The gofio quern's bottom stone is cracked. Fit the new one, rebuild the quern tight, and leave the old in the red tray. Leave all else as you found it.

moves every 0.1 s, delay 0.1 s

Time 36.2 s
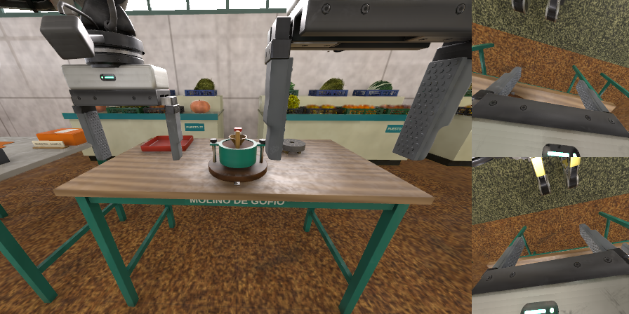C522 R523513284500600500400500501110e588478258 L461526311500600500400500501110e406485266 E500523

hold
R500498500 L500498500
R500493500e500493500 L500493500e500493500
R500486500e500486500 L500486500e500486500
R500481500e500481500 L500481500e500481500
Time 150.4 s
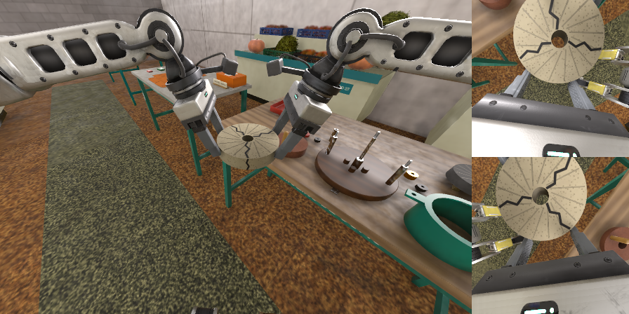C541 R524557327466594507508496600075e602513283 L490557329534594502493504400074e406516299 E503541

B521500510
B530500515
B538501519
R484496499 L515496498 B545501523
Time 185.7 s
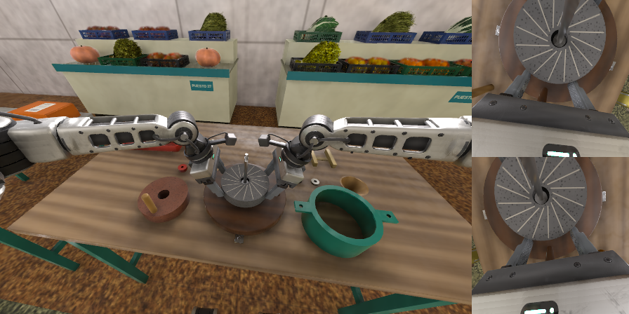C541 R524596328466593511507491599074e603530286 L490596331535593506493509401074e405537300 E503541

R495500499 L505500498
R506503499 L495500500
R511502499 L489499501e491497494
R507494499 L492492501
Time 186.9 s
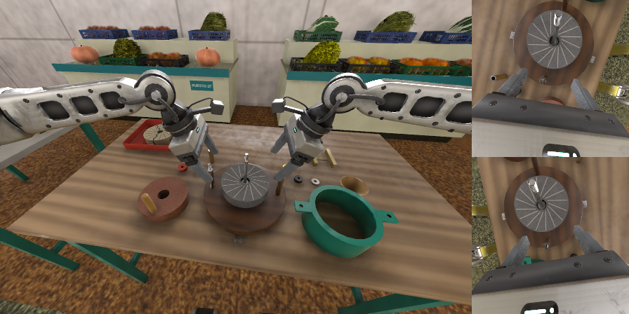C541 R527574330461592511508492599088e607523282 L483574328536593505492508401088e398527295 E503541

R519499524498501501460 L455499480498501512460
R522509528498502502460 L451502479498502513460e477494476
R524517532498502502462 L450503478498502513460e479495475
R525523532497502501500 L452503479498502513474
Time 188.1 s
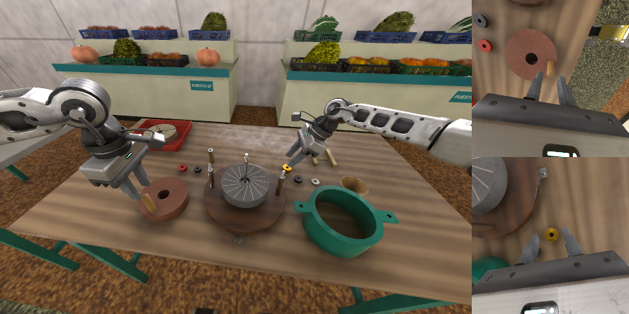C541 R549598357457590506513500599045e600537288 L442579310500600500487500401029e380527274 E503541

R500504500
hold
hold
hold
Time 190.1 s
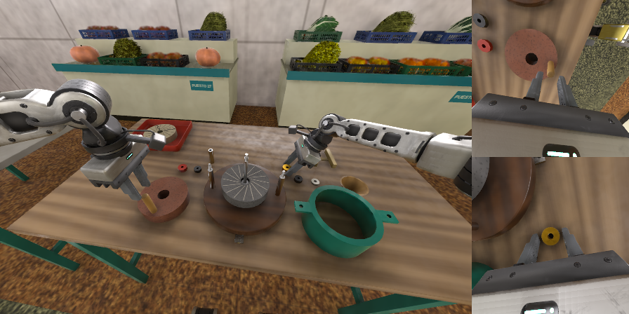C541 R549608356457590506514500599045e599542288 L442579310500600500487500401029e380527274 E503541

R501500500500500500468
hold
R500500500
hold
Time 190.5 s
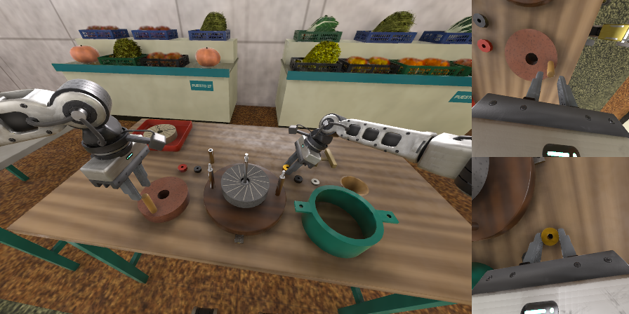C541 R549608356457590506514500599032e599542288 L442579310500600500487500401029e380527274 E503541

hold
R499492500
R498482499
R491473494
R483468488
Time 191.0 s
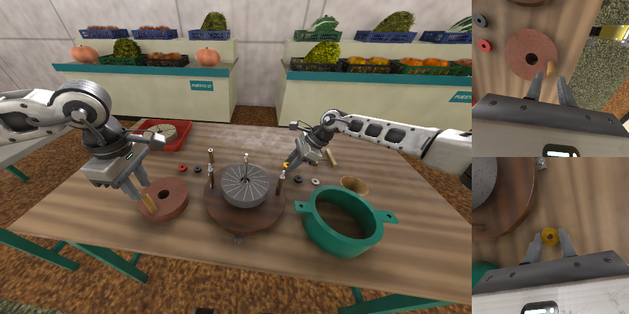C541 R548603356457590506514500599032e600540288 L442580310500600500487500401029e380527274 E503541

R475464483e505479498
R470463480e504479499
R468462479e499479501
R468462478e498480501
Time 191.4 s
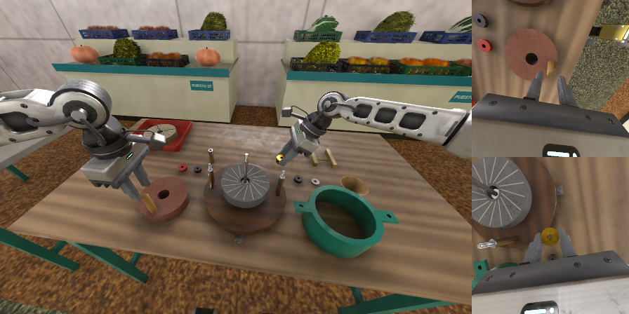C541 R538590350457590507514500599032e602532287 L442580310500600500487500401029e380527274 E503541

R467462478e495479502
R467462478
R467463478
R468463479
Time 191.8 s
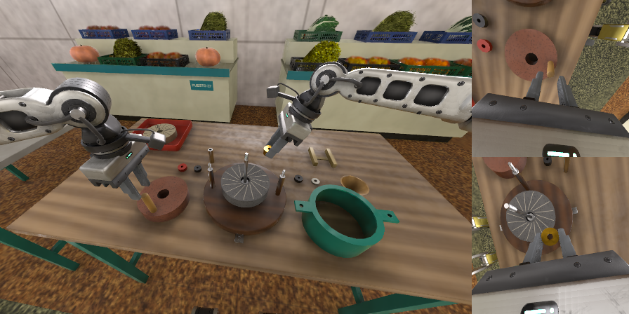C541 R522571339457590507514500599032e600522287 L443579310500600500487500401029e380527274 E503541

R470465480
R473470482
R479483487
R486497491
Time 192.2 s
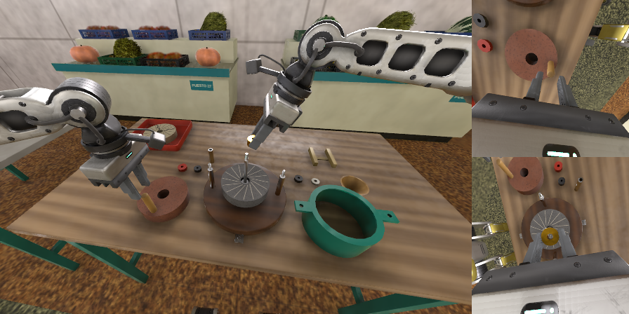C541 R511558332457590506514500599032e595514289 L443579310500600500487500401029e380527274 E503541

R493507495
R498511498
R499509500500500501500
hold
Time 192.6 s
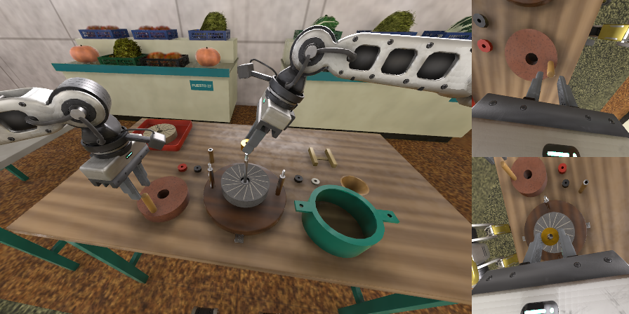C541 R507560329457590506514500599032e593514290 L443579310500600500487500401029e380527274 E503541

hold
R501500500
hold
R500500500
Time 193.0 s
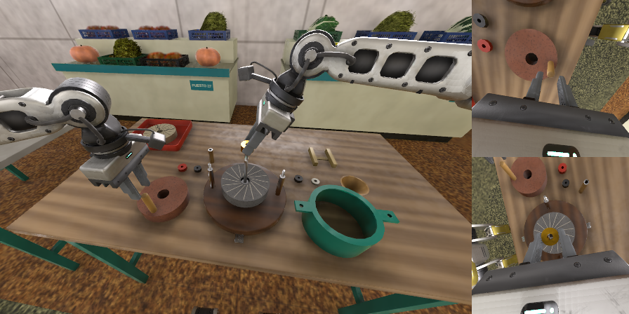C541 R507561329457590506514500599032e594515290 L443579310500600500487500401029e380527274 E503541

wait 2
R500504500
R499509500
R499512500
R500511500
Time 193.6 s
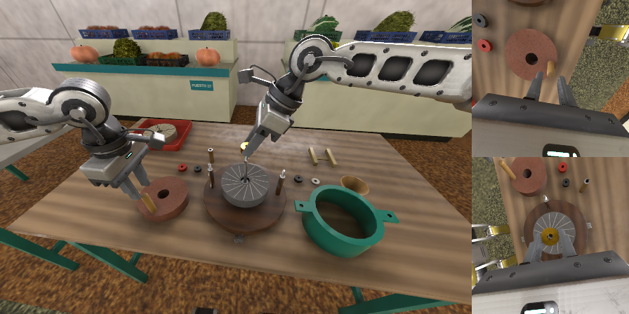C541 R507562329457590506514500599032e594516291 L442579310500600500487500401029e380527274 E503541

R500506500
hold
hold
R500508500 L500506500
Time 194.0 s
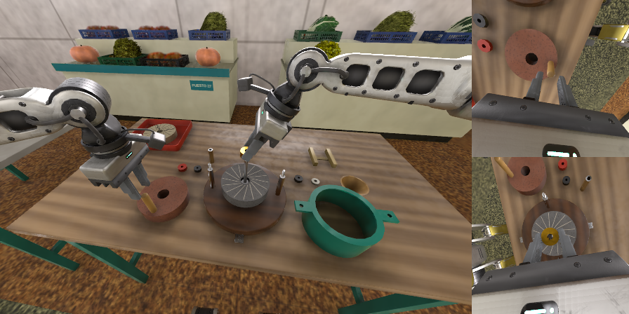C541 R507565329457590506514500599032e594517291 L442579310500600500487500401029e380527274 E503541

R500517500e500503501 L500513499500501500500
R500527500 L500522499
R500534500 L500528500
R500538500 L500531501
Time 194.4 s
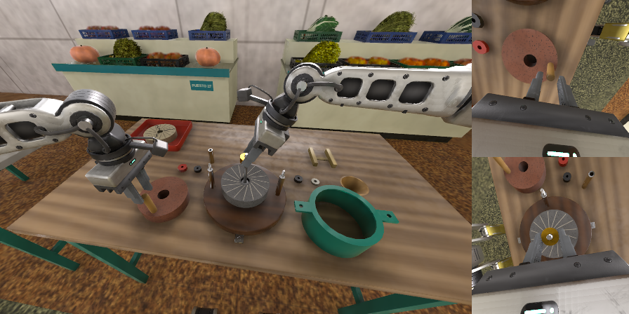C541 R506573329457590506514500599032e594520292 L442585310500600500486500401029e380529274 E503541

R500535500 L500529500
R501527500 L500522500e501504503
R500518500 L500514500e501500502
R500510500 L500507500
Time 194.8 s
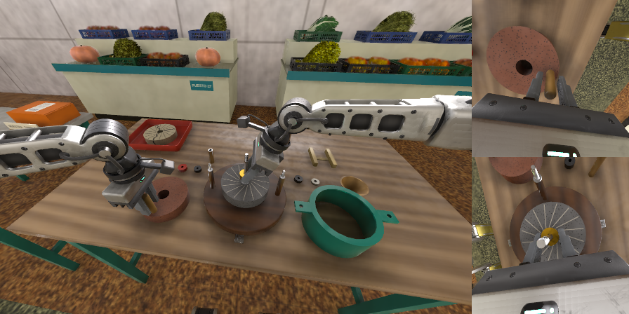C541 R507587329457590506514500599032e594527293 L443597310500600500486500401029e380532275 E503541

L500503500
R500500500
hold
L500500500500500500471
